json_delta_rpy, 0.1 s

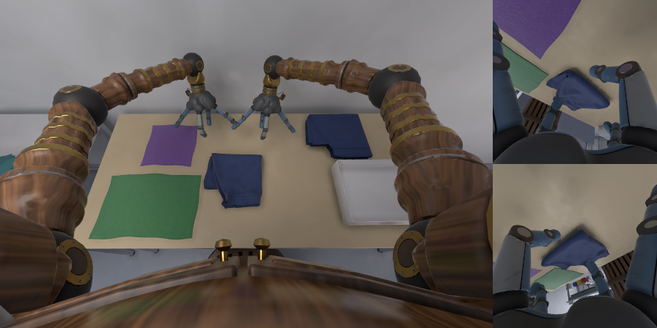R 682 -96 941, -38 13 -92, -92 3 39, 83, tips 0 -51 179, 146 0 157, 0 52 179, -136 12 166. L 705 169 941, -37 -5 -93, 93 -9 -37, 82, tips 0 51 179, 146 0 158, 0 -50 179, -145 0 158. Base. Camera 105 -2 1705, 46 -1 -89, -3 -100 0

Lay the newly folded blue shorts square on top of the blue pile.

{"right": {"position": {"x": -1.1, "y": 0.0, "z": -0.6}, "rotation": {"roll": 0.0, "pitch": -0.3, "yaw": 1.7}, "grip": 0.40, "thumb": {"thumb_x": 0.0, "thumb_y": 2.1, "thumb_z": -0.3}, "middle": {"middle_x": 0.0, "middle_y": -2.1, "middle_z": -0.5}, "ring": {"ring_x": -0.6, "ring_y": -1.3, "ring_z": -0.5}}, "left": {"position": {"x": -0.6, "y": 0.3, "z": -0.8}, "rotation": {"roll": 0.1, "pitch": 0.1, "yaw": 1.6}, "grip": 0.41, "thumb": {"thumb_x": 0.0, "thumb_y": -1.1, "thumb_z": 0.0}, "ring": {"ring_x": 0.2, "ring_y": 2.1, "ring_z": 0.2}}}
